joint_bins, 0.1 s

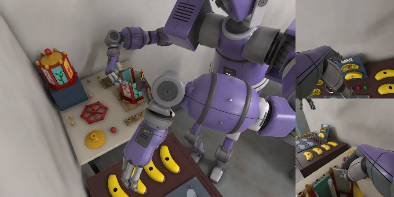R joints -10 38 58 110 104 -83 -13, 288 -405 931, 2 62 -78, 99 8 9, 0, tips 15 42 124, 23 54 125, 6 54 125, -10 43 56. L joints 127 17 -82 83 -116 87 -115, 605 -7 1115, 0 0 -100, -100 0 0, 96, tips 15 12 123, 21 -106 124, 4 -106 125, -13 -107 122. Torso joints 423. Base. Camera 757 188 1632, -48 -46 -75, -62 78 -8

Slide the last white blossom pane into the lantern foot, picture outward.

128 127 127 127 127 128 127 0 128 128 128 128 128 128 128 128 128 128 128 128 128 128 128 128 128 128 128 255 128 128 128 128 128 128 128 128 128 128 128 128 128 128 128 128
